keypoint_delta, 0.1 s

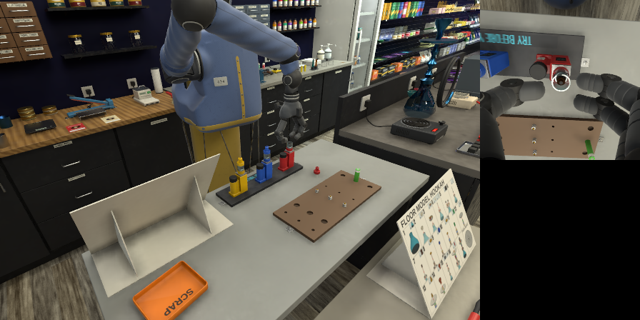R 192 492 1063, 0 100 0, 78 0 63, 36, tips 0 -30 159, 15 28 160, -15 28 160. Base. Camera 640, -3 48 88, 100 5 0

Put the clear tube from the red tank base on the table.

R500509501503500502496500497t500504500i500496500m500496500 B500500500
